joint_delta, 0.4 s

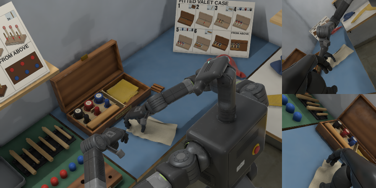R joints 71 19 -79 108 33 -85 67, 473 31 28, 2 0 -100, 96 29 2, 54, tips 15 12 125, 24 81 125, 6 81 125, -10 40 66, -21 39 59. L joints 80 82 -71 123 124 -53 -46, 370 219 151, 7 -25 -97, -25 93 -26, 40, tips 15 -19 124, 23 -74 125, 6 -74 125, -10 -40 66, -22 -39 60. Torso joints 231. Base. Camera -484 926 1496, 51 -51 -69, -73 -68 -5

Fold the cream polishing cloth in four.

R495495483490487514510500t500501500i500500500m500500500r500500500l500500500 L501500500500500500501501t500500500i501500500m499500500r500500500l500500500 B500500500
